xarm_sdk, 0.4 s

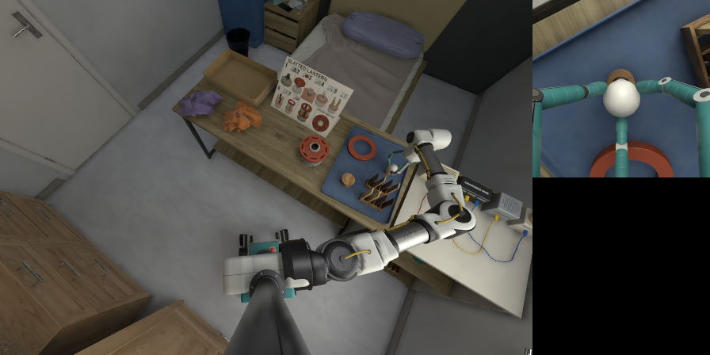R 442 -744 844, 0 0 -100, 3 100 0, 38, tips 0 -25 198, 22 13 199, -22 13 199. Base. Camera 73 -18 1834, 36 -3 -93, -10 -100 -1
arm.set_servo_cartesian([441.7, -743.9, 844.5, 180.0, 0.0, 178.2])
arm.set_gripper_position(183)
arm.move_thumb(0.0, -24.8, 198.1)
arm.move_index(22.0, 12.9, 198.5)
arm.move_middle(-21.8, 13.1, 198.6)
base.move(0.0, 0.0, 0.0)

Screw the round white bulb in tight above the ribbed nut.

arm.set_servo_cartesian([442.8, -741.9, 884.5, 180.5, 0.2, 178.4])
arm.set_gripper_position(111)
arm.move_thumb(0.0, -7.1, 193.1)
arm.move_index(-0.9, -0.2, 190.0)
arm.move_middle(1.4, -0.4, 190.0)
base.move(0.0, 0.1, 0.0)
